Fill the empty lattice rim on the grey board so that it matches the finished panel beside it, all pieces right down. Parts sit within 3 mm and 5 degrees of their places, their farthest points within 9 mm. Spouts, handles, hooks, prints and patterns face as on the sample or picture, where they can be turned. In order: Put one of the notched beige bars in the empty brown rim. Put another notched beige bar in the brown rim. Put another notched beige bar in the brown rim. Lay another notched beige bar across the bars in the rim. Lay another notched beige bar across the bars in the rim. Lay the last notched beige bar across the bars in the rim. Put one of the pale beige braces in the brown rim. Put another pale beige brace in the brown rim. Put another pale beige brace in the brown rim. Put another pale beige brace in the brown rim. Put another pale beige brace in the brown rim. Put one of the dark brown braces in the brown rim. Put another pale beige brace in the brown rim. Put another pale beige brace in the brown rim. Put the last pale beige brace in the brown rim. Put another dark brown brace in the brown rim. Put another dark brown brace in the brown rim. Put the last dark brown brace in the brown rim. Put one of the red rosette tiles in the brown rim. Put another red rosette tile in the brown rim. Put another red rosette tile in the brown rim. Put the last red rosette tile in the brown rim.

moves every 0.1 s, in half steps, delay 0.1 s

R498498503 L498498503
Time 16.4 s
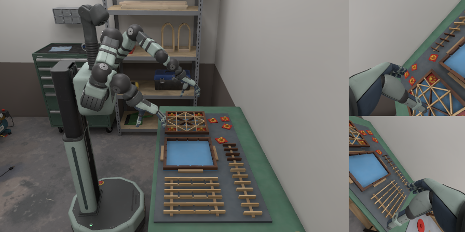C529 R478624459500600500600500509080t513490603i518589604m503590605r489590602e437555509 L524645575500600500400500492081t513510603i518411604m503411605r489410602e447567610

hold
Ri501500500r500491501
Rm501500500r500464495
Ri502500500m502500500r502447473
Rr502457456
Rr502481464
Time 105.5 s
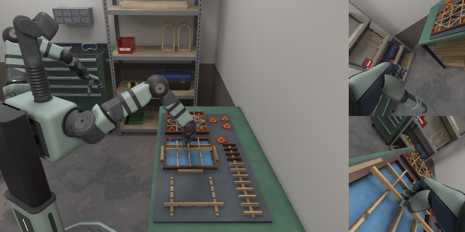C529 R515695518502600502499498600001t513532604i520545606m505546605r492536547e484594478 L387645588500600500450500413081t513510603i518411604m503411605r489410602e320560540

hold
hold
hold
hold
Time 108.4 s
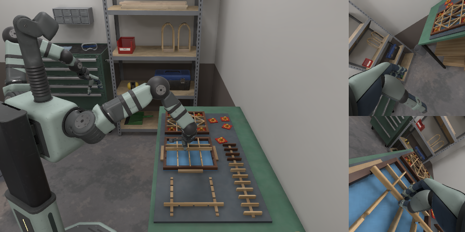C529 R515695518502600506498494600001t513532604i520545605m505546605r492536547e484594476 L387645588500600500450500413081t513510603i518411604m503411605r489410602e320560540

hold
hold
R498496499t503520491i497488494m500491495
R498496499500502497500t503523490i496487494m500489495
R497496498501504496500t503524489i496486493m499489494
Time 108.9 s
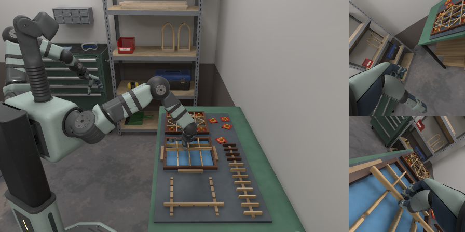C529 R515694518502600506498494600001t513532604i520544605m506546605r492536547e484593476 L387645588500600500450500413081t513510603i518411604m503411605r489410602e320560540

R497496498i497486494m498490495
Ri500487494
R497498500498500499500
R497498500
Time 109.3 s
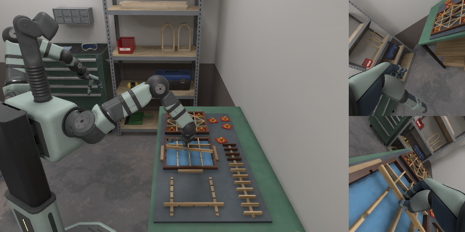C529 R515694518504600506499494600000t513532604i515546605m504544605r492536547e484593476 L387645588500600500450500413081t513510603i518411604m503411605r489410602e320560540

hold
hold
Rt501523489i501485493
hold
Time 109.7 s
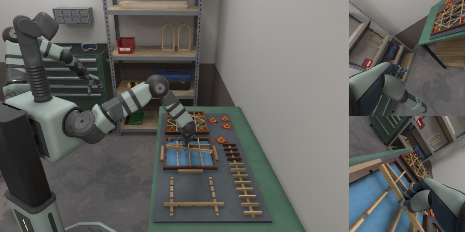C529 R515694518504600505499495600000t513532604i516546605m504544605r492536547e484592476 L387645588500600500450500413081t513510603i518411604m503411605r489410602e320560540

hold
R498498499502494501500
R498498499502488501500i496487494m501489494
R498498499500486503500
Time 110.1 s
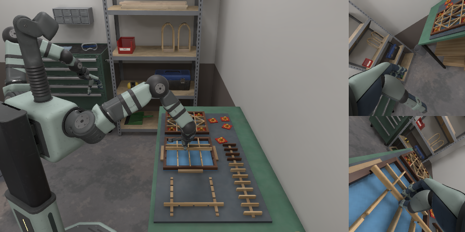C529 R515694518504600506498494600000t512532604i520544605m504545605r492536547e484593476 L387645588500600500450500413081t513510603i518411604m503411605r489410602e320560540

R498498496499484502500
R497498498502484501500t502523490m498490495
R498498499502486501500
R498498499500486503500
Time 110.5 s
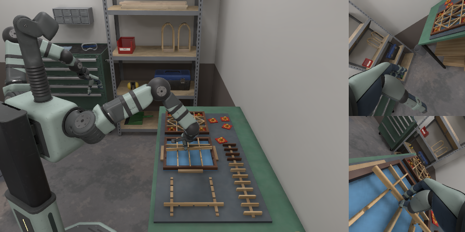C529 R515694518502600506487494599000t512531604i515544605m507544605r492536547e485595475 L387645588500600500450500413081t513510603i518411604m503411605r489410602e320560540

R498498499499486502500
R498498499500490500500
hold
hold
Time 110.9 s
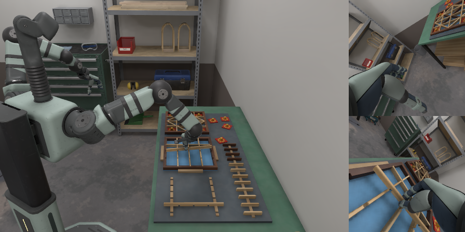C529 R516694518500600506477494597000t511531605i515544605m506544605r492536547e487598475 L387645588500600500450500413081t513510603i518411604m503411605r489410602e320560540

hold
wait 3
R497496495497510500500t502520492i503490496m499493497
R495494491493520502500t501517493i503491496m499494497
R494494488492524501500t501515494i502493497m499494497
